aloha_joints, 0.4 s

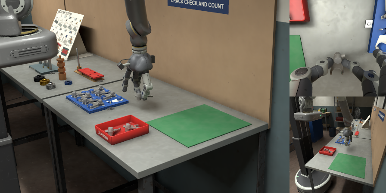R joints 16 55 24 113 -58 26 -48, 530 55 77, 0 4 -100, 1 100 4, 19, tips 0 -23 176, 30 95 176, 0 19 178, -30 94 176. Torso joints 945. Base. Camera -252 -1370 652, 46 82 -34, 86 -50 -5
[0.271, 0.958, 0.416, 1.972, -1.005, 0.448, -0.839, 0.12, 0.000, -0.023, 0.176, 0.030, 0.095, 0.176, 0.000, 0.019, 0.178, -0.030, 0.094, 0.176, 0.945, 0.000, 0.000, 0.000]

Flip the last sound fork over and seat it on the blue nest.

[-0.018, 0.912, 0.305, 2.060, -1.034, 0.290, -0.518, 0.03, 0.000, -0.015, 0.173, 0.030, 0.095, 0.176, 0.000, 0.007, 0.173, -0.030, 0.094, 0.176, 0.945, 0.000, 0.000, 0.000]
